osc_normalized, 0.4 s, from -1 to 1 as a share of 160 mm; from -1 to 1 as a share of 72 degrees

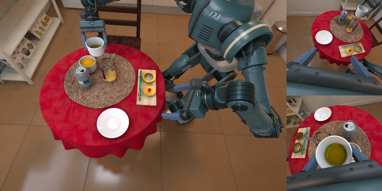R 619 -117 162, 14 63 -76, 97 -22 -1, 86. L 428 328 247, 50 -50 -71, -71 -70 0, 110. Base. Camera 637 530 706, -23 -48 -85, -94 35 5

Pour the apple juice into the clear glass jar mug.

[0.041, 0.173, 0.144, -0.087, -0.052, 0.002, -0.35, 0.000, 0.000, 0.000, 0.000, 0.000, 0.000, -1.00, 0.000, 0.000, 0.000]
